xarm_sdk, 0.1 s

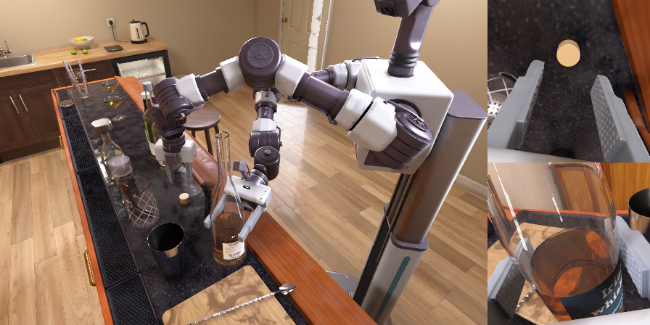R 433 399 150, 27 95 -17, 96 -28 -1, 78. L 636 182 83, 0 0 -100, -100 -8 0, 48. Camera 288 809 647, 19 -79 -59, -98 -22 -2
right.set_servo_cartesian([433.0, 398.9, 150.3, -177.6, -80.3, 71.6])
right.set_gripper_position(640)
left.set_servo_cartesian([636.4, 182.5, 83.2, -179.9, -0.1, -85.2])
left.set_gripper_position(391)

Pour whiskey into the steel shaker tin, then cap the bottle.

right.set_servo_cartesian([431.9, 398.6, 152.9, -177.7, -80.6, 71.7])
right.set_gripper_position(562)
left.set_servo_cartesian([635.6, 181.9, 83.5, -179.7, -0.2, -85.2])
